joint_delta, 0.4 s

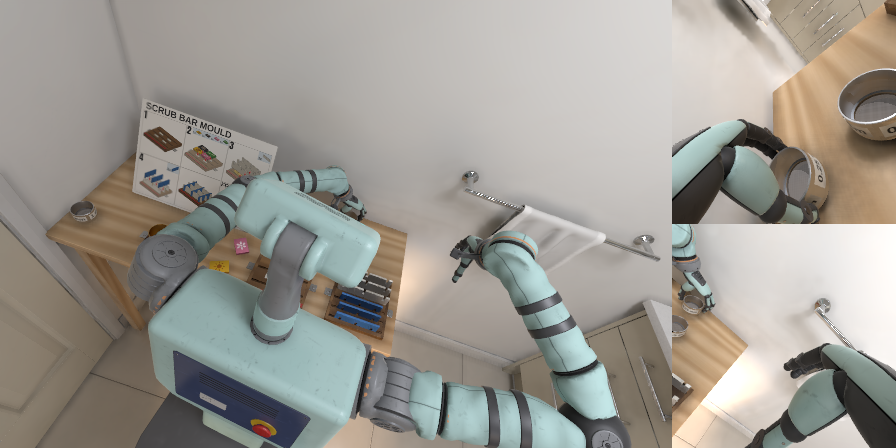R joints 13 109 30 125 125 -93 76, 413 -318 316, 0 0 -100, 100 0 0, 81, tips 13 -10 103, 18 89 104, 3 90 105. L joints 86 22 -68 48 108 -57 -9, 651 -30 34, 0 0 -100, -48 88 0, 59, tips 13 -4 104, 18 -75 105, 4 -76 105. Torso joints 193. Base. Camera -118 -56 893, 64 5 -77, 35 -91 23

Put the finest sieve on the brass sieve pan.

L497496501494498504495480t500488500i500507500m500504500 B500500500
